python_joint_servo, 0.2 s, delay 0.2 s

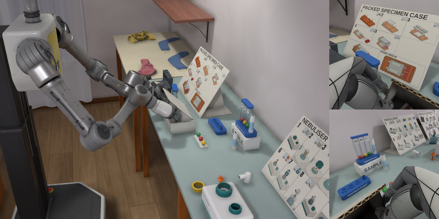R joints 31 24 -58 99 -14 -80 135, 677 -77 95, 54 41 -74, 61 -79 1, 0, tips 17 42 134, 18 60 136, 7 48 68, -11 46 60. L joints 27 26 -55 103 -16 -80 133, 661 102 96, 55 -40 -73, -60 -80 -1, 1, tips 16 -38 135, 22 -61 137, 7 -49 68, -11 -47 60. Torso joints 797. Base. Camera 411 -1561 965, 12 87 -48, 99 -14 0
right.servo_j([0.548, 0.425, -1.006, 1.724, -0.242, -1.397, 2.363])
right.gripper.move(0.000)
right.move_thumb(0.017, 0.042, 0.134)
right.move_index(0.018, 0.060, 0.136)
right.move_middle(0.007, 0.048, 0.068)
right.move_ring(-0.011, 0.046, 0.060)
left.servo_j([0.478, 0.455, -0.959, 1.794, -0.271, -1.399, 2.328])
left.gripper.move(0.001)
left.move_thumb(0.016, -0.038, 0.135)
left.move_index(0.022, -0.061, 0.137)
left.move_middle(0.007, -0.049, 0.068)
left.move_ring(-0.011, -0.047, 0.060)
torso.move(0.797)
base.move(0.000, 0.000, 0.000)

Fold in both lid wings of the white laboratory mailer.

right.servo_j([0.546, 0.424, -1.008, 1.719, -0.237, -1.387, 2.360])
right.move_thumb(0.019, 0.056, 0.129)
right.move_index(0.021, 0.041, 0.128)
left.servo_j([0.476, 0.467, -0.960, 1.797, -0.249, -1.380, 2.311])
left.gripper.move(0.000)
left.move_thumb(0.020, -0.058, 0.128)
left.move_index(0.021, -0.039, 0.129)
left.move_middle(0.007, -0.048, 0.067)
base.move(0.000, 0.000, 0.001)
